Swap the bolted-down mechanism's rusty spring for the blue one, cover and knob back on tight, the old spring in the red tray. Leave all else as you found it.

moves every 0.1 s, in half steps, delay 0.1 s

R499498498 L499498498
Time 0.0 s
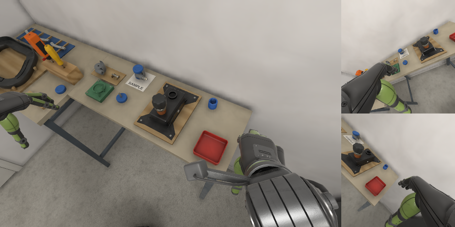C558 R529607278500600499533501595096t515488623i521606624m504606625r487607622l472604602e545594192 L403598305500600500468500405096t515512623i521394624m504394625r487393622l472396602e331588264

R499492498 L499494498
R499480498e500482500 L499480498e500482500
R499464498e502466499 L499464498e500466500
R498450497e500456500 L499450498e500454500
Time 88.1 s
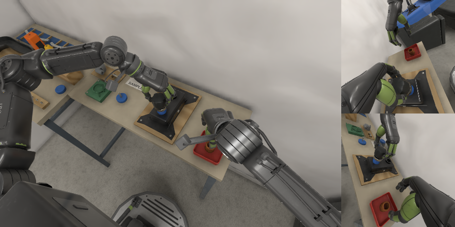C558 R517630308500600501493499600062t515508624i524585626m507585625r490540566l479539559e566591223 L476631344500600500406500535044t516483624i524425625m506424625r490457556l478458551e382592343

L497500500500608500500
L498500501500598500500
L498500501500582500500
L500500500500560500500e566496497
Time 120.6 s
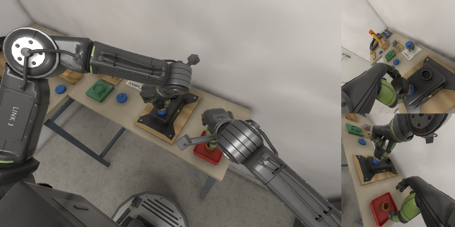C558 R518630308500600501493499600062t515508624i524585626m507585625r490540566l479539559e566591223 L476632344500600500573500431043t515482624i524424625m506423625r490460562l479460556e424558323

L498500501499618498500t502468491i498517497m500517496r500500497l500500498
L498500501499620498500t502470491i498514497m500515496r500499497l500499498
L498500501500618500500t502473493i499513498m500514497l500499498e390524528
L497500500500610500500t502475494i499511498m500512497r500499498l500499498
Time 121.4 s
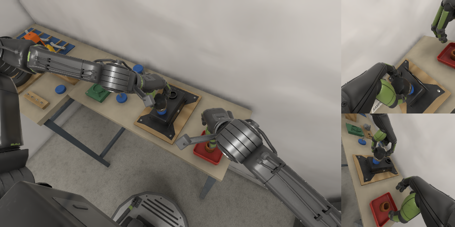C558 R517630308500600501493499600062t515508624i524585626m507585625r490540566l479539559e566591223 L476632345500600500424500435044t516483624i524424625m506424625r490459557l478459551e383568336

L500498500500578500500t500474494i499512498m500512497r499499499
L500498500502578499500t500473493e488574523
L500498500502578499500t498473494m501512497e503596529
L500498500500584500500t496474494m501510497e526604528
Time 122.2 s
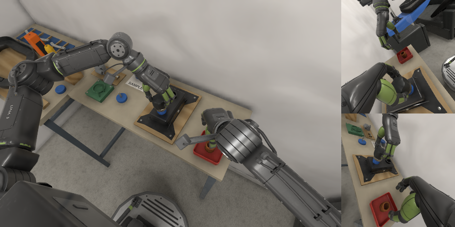C558 R517630308500600501493499600062t515508624i524585626m507585625r490540566l479539559e566591223 L476633345500600500414500550043t522482625i523424626m505424625r490457556l478459551e386597344

L500498500500558500500t488476493m501511497
L499498498501538502500
L499498498t486475493i500513498
L499498498501508502500
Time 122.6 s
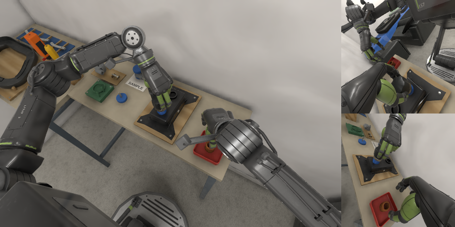C558 R518630308500600501493499600062t515508624i524585626m507585625r490540566l479539559e566591223 L476633345501600500441501581042t522481624i523423625m505424625r490457556l478459551e396600344

Lt484474492i500514497m502512496
hold
Lt494485497i500508499m501507498
Lt498497500i500501500m500501500
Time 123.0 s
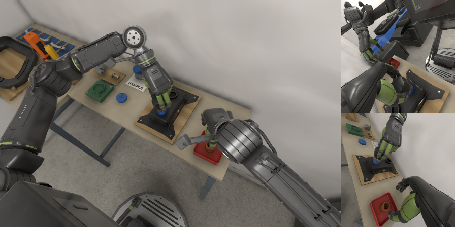C558 R517630308500600501493499600062t515508624i524585626m507585625r490540566l479539559e566591223 L476633345501600500443501582042t522481624i524423625m506424625r490457556l478459551e397600344

Lt500502500i500498500m499498500
Lt499504500i500496500m500496500
Lt497508500i500492500m500492500r500501501l500501501
Lt494518500i500484500m501484500r500500503l500501504
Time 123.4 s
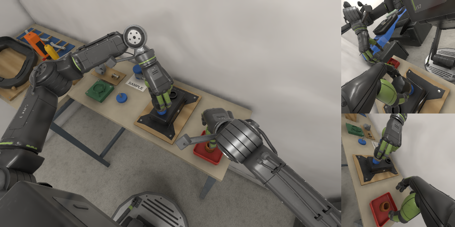C558 R518630308500600501493499600062t515508624i524585626m507585625r490540566l479539559e566591223 L476633345500600500444500583049t523485624i524420625m505421625r490457556l478459551e397599344

Lt494515500i500488500m501487500r500502506l500501503
Lt495509500i500494500m501492500r500501503l501501506
Lr500503504l501501504
Lt498499500r500501505l501501504
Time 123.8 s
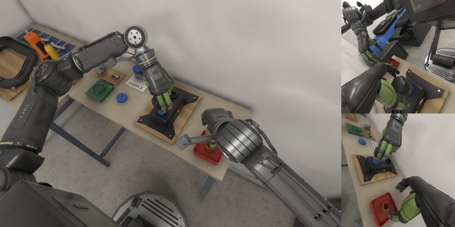C558 R518630308500600501493499600062t515508624i524585626m507585625r490540566l479539559e566591223 L476633345500600500444500583077t517500625i524407626m506407625r490459561l478460555e397599344

L499488498
L497462497r500500502
L492440494500498500500r500500501l500500501e497466497
L479436491500492500500
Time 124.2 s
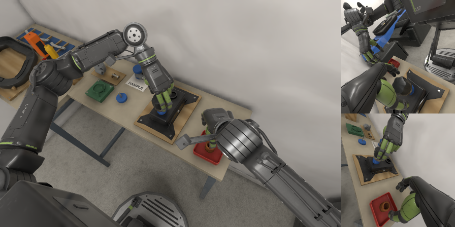C558 R518630308500600501493499600062t515508624i524585626m507585625r490540566l479539559e566591223 L476629345500600500444500583076t515499625i524408626m506407625r490460565l479461559e398598344

L459442493500484500500
L437458491500474500500
L421472491500466500500
L414476489500462500500
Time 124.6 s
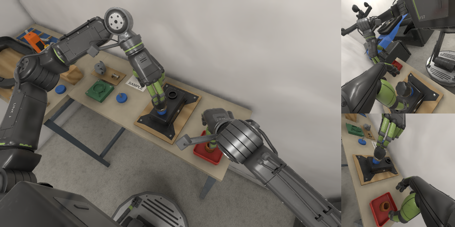C558 R518630308500600501493499600062t515508624i524585626m507585625r490540566l479539559e566591223 L468618343500600501435500576076t515499625i524408626m506407625r490460566l478461560e388592343

L420476490499464498500
L433480492500470500500
L449486493498478501500
L474492494498488501500
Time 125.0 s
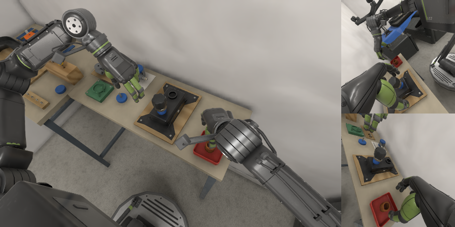C558 R517630308500600501493499600062t515508624i524585626m507585625r490540566l479539559e566591223 L451613341500600501417500557076t515499625i524408626m506407625r490460566l478461560e367593339

L489494496
hold
L500498500500500500500
hold
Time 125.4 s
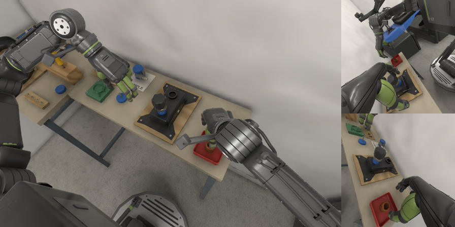C558 R517630308500600500493500600062t515508624i524585626m507585625r490540566l479539559e566591223 L448612341500600500415500552076t515499625i524408626m506407625r490460566l478461560e363593337

hold
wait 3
L502498496e503492500
hold
hold
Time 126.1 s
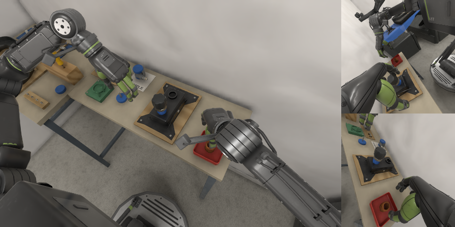C558 R517630308500600501493499600062t515508624i524585626m507585625r490540566l479539559e566591223 L448613341500600500414500552076t515499625i524408626m506407625r490460566l478461560e363592337

L500498497
hold
hold
hold
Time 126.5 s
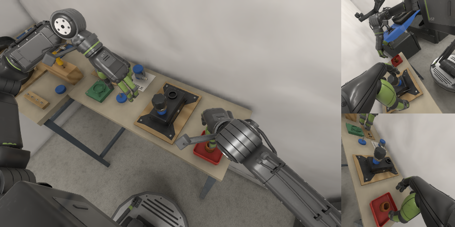C558 R517630308500600501493500600062t515508624i524585626m507585625r490540566l479539559e566591223 L448612341500600500415500552076t515499625i524408626m506407625r490460566l478461560e363592337

hold
hold
hold
hold
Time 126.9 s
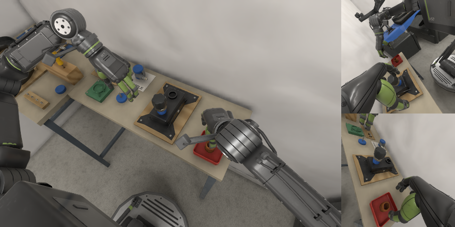C558 R517630308500600501493499600062t515508624i524585626m507585625r490540566l479539559e566591223 L448612341500600500415500552076t515499625i524408626m506407625r490460566l478461560e363592337

done
